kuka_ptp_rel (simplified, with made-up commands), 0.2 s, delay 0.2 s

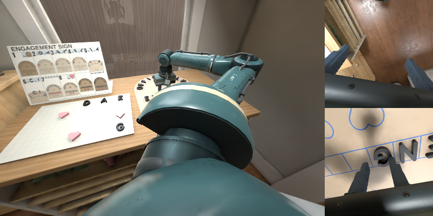R joints 82 121 -83 109 86 -81 42, 223 -615 848, 10 -16 -98, 79 61 -1, 38. L joints 154 33 -120 91 -40 101 -131, 378 176 1136, 0 0 -100, 0 100 0, 110. Torso joints 258. Base. Head -72 40. Camera 56 -80 1195, 24 -73 -64, -95 -31 0

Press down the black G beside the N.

R: PTP_REL {A1 -0.06, A2 0.37, A3 2.99, A4 0.18, A5 0.97, A6 -2.66, A7 -0.32}
L: PTP_REL {A1 0.16, A2 0.37, A3 -0.03, A4 0.27, A5 -0.04, A6 0.02, A7 -0.02}
